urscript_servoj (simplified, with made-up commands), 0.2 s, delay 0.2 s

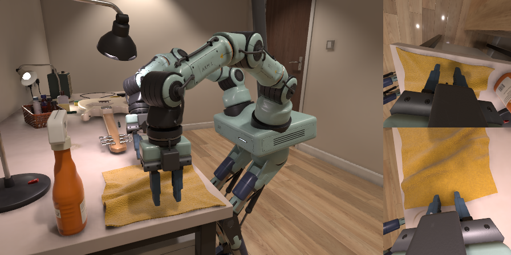R joints -20 67 27 55 -25 51 -50, 440 225 41, 0 50 -87, 100 -1 -1, 34. L joints 19 45 -14 50 -3 69 60, 445 469 40, 0 0 -100, 100 -1 0, 34. Torso joints 259. Camera 559 919 320, -34 -90 -27, -93 36 0
right: servoj([-0.3478, 1.1645, 0.4676, 0.9574, -0.4420, 0.8893, -0.8791])
right: rq_move(162)
left: servoj([0.3337, 0.7785, -0.2478, 0.8695, -0.0521, 1.1982, 1.0547])
left: rq_move(163)
set_torso([0.259])

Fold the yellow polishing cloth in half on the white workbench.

right: servoj([-0.3354, 1.1664, 0.4539, 1.0154, -0.4488, 0.8266, -0.8618])
left: servoj([0.3467, 0.7998, -0.2451, 0.9055, -0.0491, 1.1388, 1.0408])
